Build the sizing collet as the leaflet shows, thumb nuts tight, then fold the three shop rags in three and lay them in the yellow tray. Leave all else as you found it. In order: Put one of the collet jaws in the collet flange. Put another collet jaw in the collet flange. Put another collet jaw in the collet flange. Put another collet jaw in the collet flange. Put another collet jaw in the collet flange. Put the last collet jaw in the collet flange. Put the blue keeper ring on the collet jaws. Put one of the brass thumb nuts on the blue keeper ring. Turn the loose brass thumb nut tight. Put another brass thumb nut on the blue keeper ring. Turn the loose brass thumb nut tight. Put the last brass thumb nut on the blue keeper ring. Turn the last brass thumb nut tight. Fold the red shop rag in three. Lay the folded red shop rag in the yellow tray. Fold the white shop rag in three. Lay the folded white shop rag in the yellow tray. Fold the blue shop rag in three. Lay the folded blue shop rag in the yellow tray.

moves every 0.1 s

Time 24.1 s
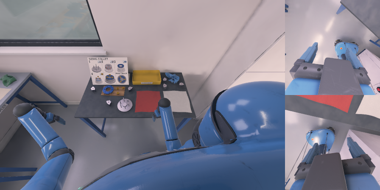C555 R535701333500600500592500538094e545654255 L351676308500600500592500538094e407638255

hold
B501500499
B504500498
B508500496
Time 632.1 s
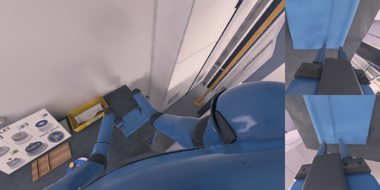C555 R500720353522593470439537570041e523641304 L459720315529592475561462430041e444649251

R496499504503500502500 L496499505503501503500
R492499508505500503500 L491499510505501505500
R488498512507500504500 L487499514506501507500
R486498513507500505500 L486498516506501508500
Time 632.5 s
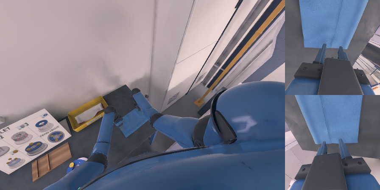C555 R496720357517596478438528573041e523642303 L454719320521596482563473427041e444649252

R486498514508500506500 L486498516506501508500
R487499514508500506500 L486500516507501508500
R487501513508500506500 L487501516507500507500
R487502514508500506500 L487502516507500507500
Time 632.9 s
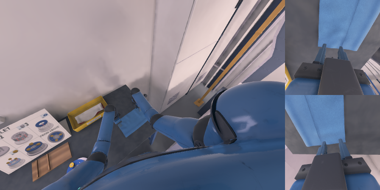C555 R490720364508599490436513575041e522642302 L448720327509599491564488424041e444648253

R488503514508500505500 L487502515506500507500
R490502510506500504500 L490502512504500505500
R494501506504500502500 L494501508503500503500
R498500503502500501500 L497500503
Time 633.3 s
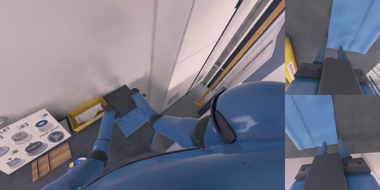C555 R486720367503600497435504576041e522642301 L444720331503600497565496424041e444648255

hold
hold
hold
R500501500500500500495 L500501500500500500495
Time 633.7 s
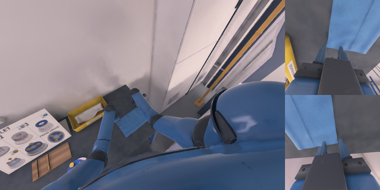C555 R486720368503600498435504576041e522642302 L444720332502600497565496424041e444648255

R500502500 L500502500
R500504500 L500504500
R500505501 L499506501500501500500
R500505501 L499506501
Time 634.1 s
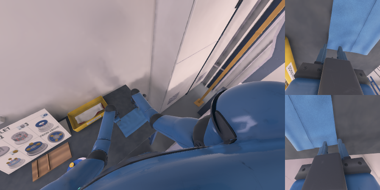C555 R486722368503600498435504576036e522642302 L444723332502600497564496423036e444647255

R500506501 L499505501
R500506501499500500500 L499506501500501500500
R500506501 L499505501
R500504500 L499504501
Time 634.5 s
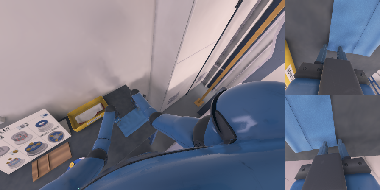C555 R486725369503600497435504576036e521640304 L443725332503600497563496423036e444647256

R500502500 L500502501
R500501500 L500501500
hold
hold
hold
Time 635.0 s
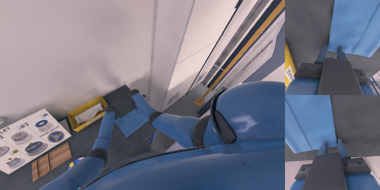C555 R486726369503600497435504576036e521640305 L443726333502600497563496423036e444647257

R500501500
R500502500 L500502499
R500503500 L500504499
R501504499 L500504500
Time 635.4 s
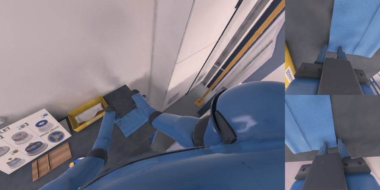C555 R486726369503600497435504576036e521640305 L443726333502600497563496423036e444647257

R501505499 L500505500
L500504500
hold
hold
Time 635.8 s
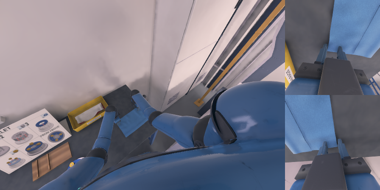C555 R486726369502600497435503576036e520640306 L443726333502600497564497423036e444647258

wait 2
R501505498499500500492 L501504500500500500492
R502505498 L502504499
R503504497 L502504498
R503504496 L503504497
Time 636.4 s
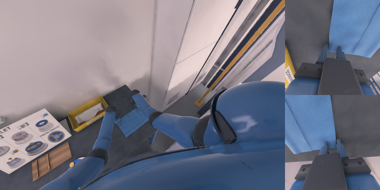C555 R487726369502600497435504576028e521640305 L444726333502600497564496423028e444647257

R503504496500500500492 L502504498500500500492
R504504496 L502503497
R502505498499500500492 L501503499500500500492
R503505497 L502504498
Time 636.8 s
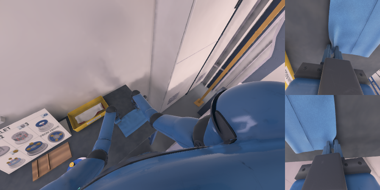C555 R487726368502600497435504576014e522641304 L445726331503600497564496423015e444647256

R502504498500500500495 L501504499501500501495
R502504497 L501504499
R501505499500500500497 L501504500500500500497
R502505498 L501504499
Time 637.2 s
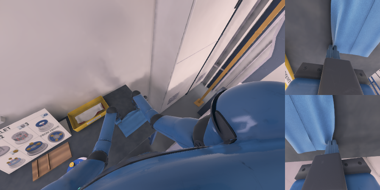C555 R488726367502600497435504576003e522642303 L445726331502600497563497423003e444648255

R502505498 L501504499
hold
R502505498499500500497 L501504499500500500497
hold
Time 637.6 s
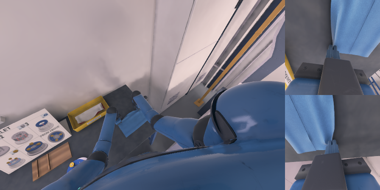C555 R488726367502600497435503576003e523643302 L446726330502600498564497423002e445648254

hold
hold
R502503498501500500500 L501502499500500500500
R503500497502500501500 L502499498501500501500
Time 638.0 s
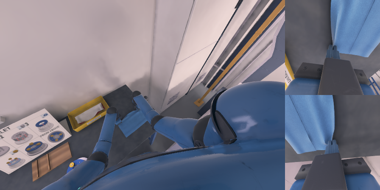C555 R489726366501600499435502576003e524643300 L446726330502600498563498423002e445648254

R504495495503500503500 L503494496504500503500
R504490495506500505500 L503489495506500505500
R505487494507500505500 L504487494506500505500
R506486493507500505500 L505487493506500505500
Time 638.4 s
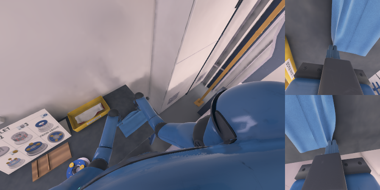C555 R490722364496600505436493576003e529648291 L447722328496600505563507423002e446651246

R506488492506500505500 L506488493506500505500
R506490492506500505500 L506490493506500505500
R506492493506500505500 L506492493507500505500
R507493492506500506500 L507492492507500505500
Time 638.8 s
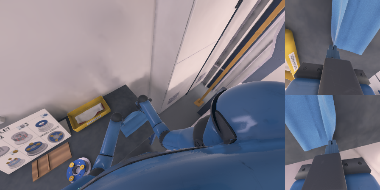C555 R493717360487598516437479575003e535652280 L450717324487598516562521425002e447653236

R508494490506499506500 L508493491506500506500
R509495489507500505500 L508495490506500506500
R509496490507500505500 L508496490506500505500
R509498490506500505500 L509498490507500505500
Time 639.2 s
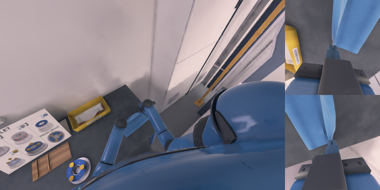C555 R497715356480595524438468572003e541654269 L453715321480595524560532427002e447654229

R508500490506500505500 L509500489507500505500
R508501490506500506500 L508501490506500505500
R509502490506500506500 L508502490506500505500
R509504490507500505500 L508504490507500505500
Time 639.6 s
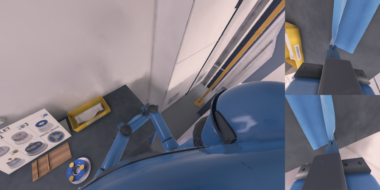C555 R501716351471589534442455568003e546654258 L458715315471589535557545431002e445654222

R508506490507500505500 L508505491507500506500
R507507491507500506500 L507507491507500506500
R507508492507500506500 L506509492506500505500
R506509492507500506500 L505510493506500505500
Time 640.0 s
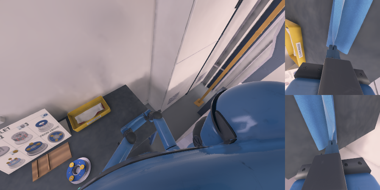C555 R504719347463582543446443563003e549653248 L461719312464583543553556436002e444654218

R505511494507500506500 L505510494507500506500
R504511495507500506500 L505510495507501506500
R503508496505500504500 L503508497505500504500
R502505498503501502500 L501505498503500502500
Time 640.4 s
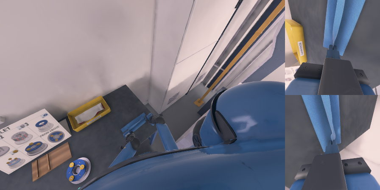C555 R506723345458576550451435557003e549652243 L462723310458575551548566442002e443654218

R501503499502501501500
R500500500501500501500 L500501500
hold
hold
hold
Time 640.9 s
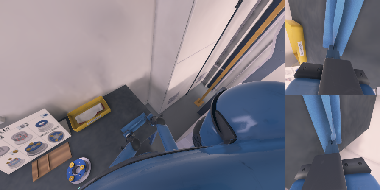C555 R506723345457575551452433557003e549652242 L463723310458575551547566442002e443654218

hold
R500500500500500500536 L500499500501500500535
hold
hold
hold
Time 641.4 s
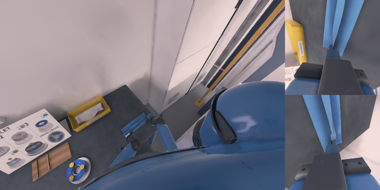C555 R506723345457575551452434557008e549652242 L463723310458575552547567442004e443654218

hold
hold
hold
hold
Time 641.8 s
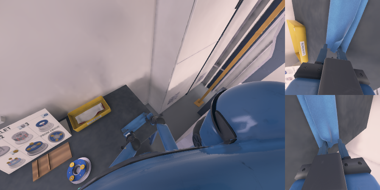C555 R506721347457573553452432555036e550652243 L463722311458574553547568443035e444654218

R503508495 L501507497
L500506497
R502506496 L500505498
R501504497 L499502499
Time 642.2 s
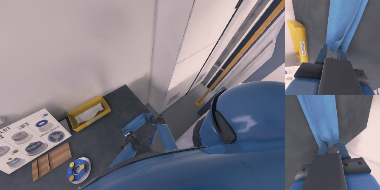C555 R506721347457573552452432555037e550652243 L463721311458573553547568443035e443654218

R500501499 L498500500
R499499500 L497498502
R499498500 L498497502
R498497501 L499497501
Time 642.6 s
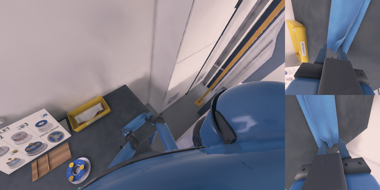C555 R505720346457574551452433557039e549652243 L461720311458575552547567442037e442654217

L499498501
hold
hold
hold
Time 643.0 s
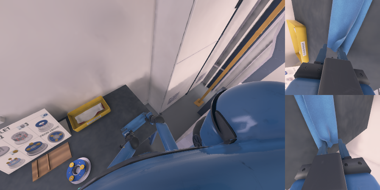C555 R504720347457575551452433557039e550652243 L461720311458575552547567442037e443654217

R501500499498500499500 L500499499498500499500
R501500499496500497500 L501499499496500497500
R501499499493500494500 L502500498493499495500
R502499498491500492500 L502500498490499492500
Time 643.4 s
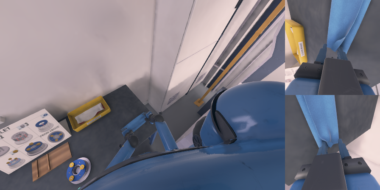C555 R505720346460578547449438560039e549653245 L461720311460578548549562440037e443654218

R503499497489500491500 L502499498489500491500
R503500497488500490500 L503499497489500491500
R502500498489500491500 L504500497489500491500
R502500497489500491500 L503500497489500491500
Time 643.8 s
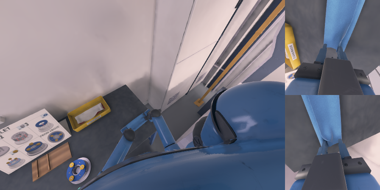C555 R506720345473591532441458569039e548654252 L463720310473591532558542430037e444654219

R503500496489500490500 L502500496488500491500
R503500497489500490500 L502500497488500491500
R502501497489500491500 L503501497489499491500
R502501496489500491500 L503501497489499491500
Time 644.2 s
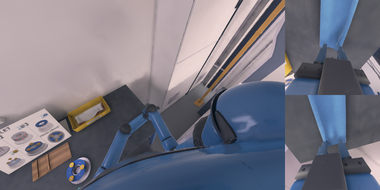C555 R507720344487598516437480575039e545654261 L464720308487598515563520425037e446654224

R504502495489500491500 L504502495489500491500
R506504493489500491500 L505504493490500491500
R506504492492500494500 L506505491493500494500
R506504492497500497500 L506505491496500498500
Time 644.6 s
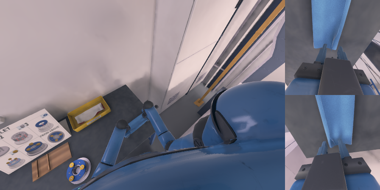C555 R509721341499600501436499576039e542654267 L466721305499600501564501423037e447654228

R507505491499500499500 L506504491499500499500
R506504490 L506503491
R506502491 L507503491500500500500
R507502491 L507502491
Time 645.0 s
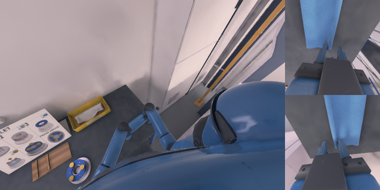C555 R512723337500600500435500576039e543654264 L468723302500600500564500423037e446654226

R507501492 L506500492
R506499492 L506499492
R506496491 L506497492
R505493493 L505494492
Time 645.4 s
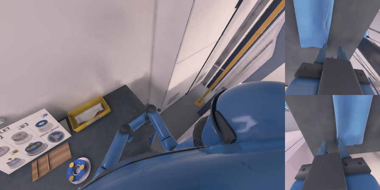C555 R515723333500600500436500576039e545654260 L472723298500600500564500423037e446654223

R504492494 L504491494
R503491496 L504490496
R502493498 L502493498
R501496499 L501496499
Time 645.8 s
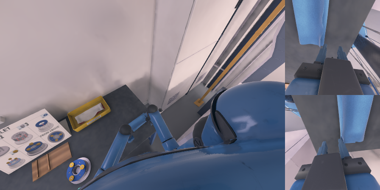C555 R516719331500600500436500576039e546654258 L473719296500600500564500423037e445654222

hold
hold
hold
R500499500500502500508 L500499500500498500508
R500498501500505500500 L499499501500495500500
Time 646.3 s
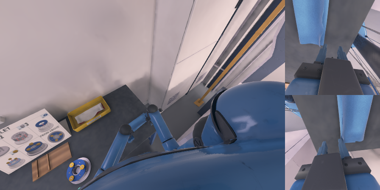C555 R517719331500600500437500577039e546654257 L473718296500600500565500424037e445654221

R499497502499510501500 L498498502501490499500
R498497503499514501500 L498497503501486498500
R498497504499516501500 L498496504501484498500
R498496504499516501500 L498496504501484499500
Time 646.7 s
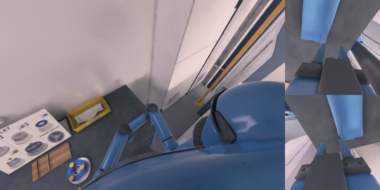C555 R516717332498600499453500588047e546654259 L472717297502600501579499438045e445654221

R498496504499516501500 L497497503501485499500
R498496503499516502500 L497497503501485499500
R498496503498516502500 L498496504501484499500
R498496504498516501500 L498496504501484499500
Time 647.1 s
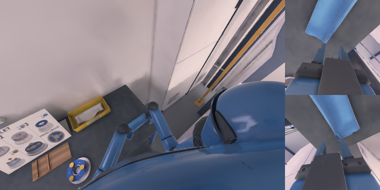C555 R515716334495600497476502597047e545654261 L471716299503600503591499459045e445654221

R498497504499516501500 L497497504501484499500
R497497504499516501500 L497498504501484498500
R497497504499516501500 L497498504501485498500
R497498504499516501500 L497498504501485499500
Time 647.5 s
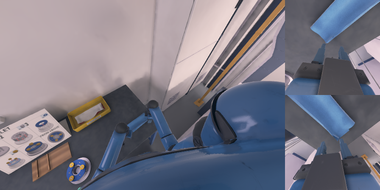C555 R514714336493600497501503600047e544654262 L470715301504600505598497482045e445654221

R497499505499516500500 L497498505501484499500
R497499507499516500500 L496498507500484499500
R496499508499516500500 L495499507499485499500
R495500508499516499500 L495501507499485499500
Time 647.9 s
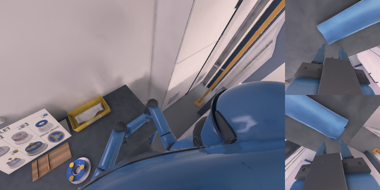C555 R512714339492600497526505596047e543654265 L468714303504600506600495507045e445654222

R495501507499516499500 L495501507499484499500
R495501507499516500500 L495500507500484499500
R495500508499516500500 L495500507500485499500
R495500508499516499500 L495501507499485499500
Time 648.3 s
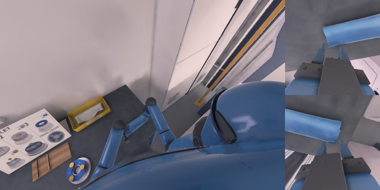C555 R510714342492600497550506587047e542654269 L466714307504600507595494531045e446654225

R496501507499515499500 L496502507499484499500
R496503507499515500500 L496502507499484499500
R496506506498516499500 L495505506499485499500
R496508506497515498500 L495509506498486498500
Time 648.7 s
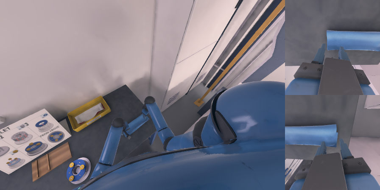C555 R508716345493600497569507572047e540654273 L464716310505600506585493553045e446654228

R497507504498511499500 L497508505498489498500
R499505502499507500500 L498505503499493499500
R500502501
R500500500
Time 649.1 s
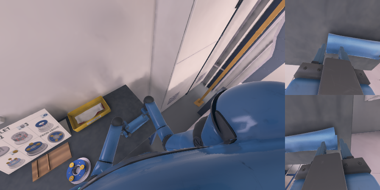C555 R507718347494600495577508563047e540653275 L463719311506600504578493563045e447654230

hold
hold
R500501500500500499500 L500501500
R500503500500501499500 L500503500
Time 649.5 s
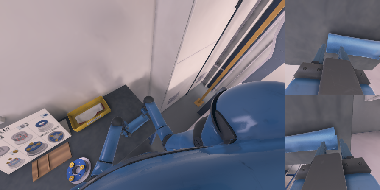C555 R507719347494600495577507563047e539653275 L463719311506600505578493563045e446654230

R499505499 L500505500
R499507499500501500500 L500507500
R500508499500502500500 L501508500
R500508499500502500500 L501508501
